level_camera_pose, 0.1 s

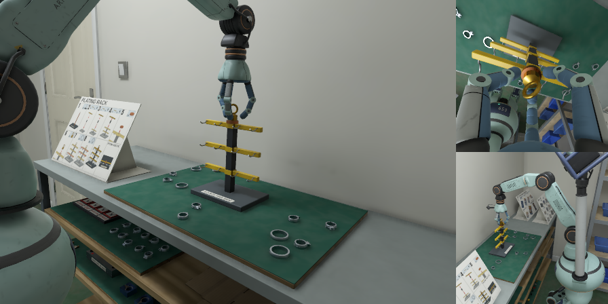R 19 92 880, 0 100 -1, 66 -1 -75, 40, tips 0 -28 146, 24 14 146, -24 15 146. Base. Camera 356, 1 23 97, 100 -4 0
R505523470500600499566499425040t500500500i500500500m500500500 B500500500

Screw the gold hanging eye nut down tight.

R505523470501600499594499466041t500500501i501500500
